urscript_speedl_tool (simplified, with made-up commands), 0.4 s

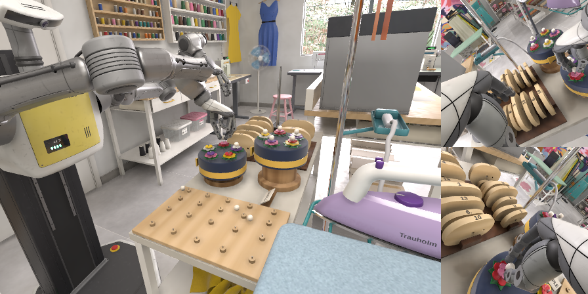R -5 305 846, 0 100 0, 100 0 2, 6, tips 17 39 134, 26 62 135, 6 60 135, -11 47 60. L -40 183 1060, 0 100 0, -93 0 37, 104, tips 9 10 133, 25 -112 135, 6 -113 135, -11 -113 131. Base. Camera 452, -2 38 92, 100 5 0

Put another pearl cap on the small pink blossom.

right: speedl(in_tool([-0.002, 0.002, 0.014, 0.00, 0.00, 0.00]), a=5)
right: rq_move(255)
right: set_thumb([0.000, 0.000, 0.000])
right: set_index([0.000, 0.000, 0.000])
right: set_middle([0.000, 0.000, 0.000])
right: set_ring([0.000, 0.000, 0.000])
left: speedl(in_tool([0.000, 0.000, 0.000, 0.00, 0.00, 0.00]), a=5)
left: rq_move(0)
left: set_thumb([0.000, 0.000, 0.000])
left: set_index([0.000, 0.000, 0.000])
left: set_middle([0.000, 0.000, 0.000])
left: set_ring([0.000, 0.000, 0.000])
set_base([0.000, 0.000, 0.000])
